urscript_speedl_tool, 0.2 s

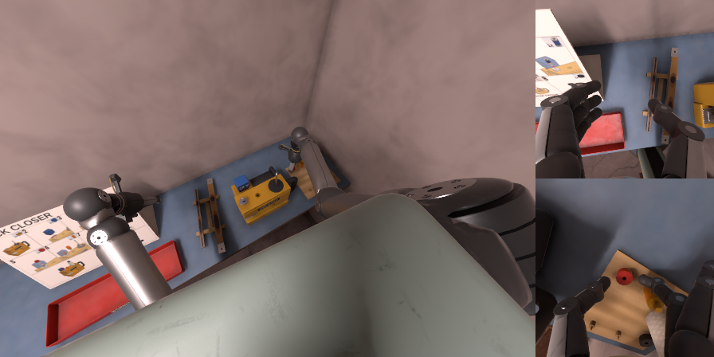R 140 800 567, 0 100 0, 38 -1 92, 40, tips 0 -30 145, 23 103 129, 0 27 146, -23 100 131. L -434 589 250, -13 92 38, 94 -1 33, 68, tips 0 44 145, 23 -42 147, 0 -42 147, -23 -42 147. Base. Camera 842, 0 85 52, 100 0 0

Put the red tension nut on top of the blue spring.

speedl(in_tool([0.000, 0.000, 0.047, 0.00, 0.00, 0.00]), a=5) # right
rq_move(174) # right
set_thumb([0.000, 0.000, 0.000]) # right
set_index([0.000, 0.000, 0.000]) # right
set_middle([0.000, 0.000, 0.000]) # right
set_ring([0.000, 0.000, 0.000]) # right
speedl(in_tool([0.000, 0.000, 0.000, 0.00, 0.00, 0.00]), a=5) # left
rq_move(116) # left
set_thumb([0.000, 0.000, 0.000]) # left
set_index([0.000, 0.000, 0.000]) # left
set_middle([0.000, 0.000, 0.000]) # left
set_ring([0.000, 0.000, 0.000]) # left
set_base([0.000, 0.000, 0.00])
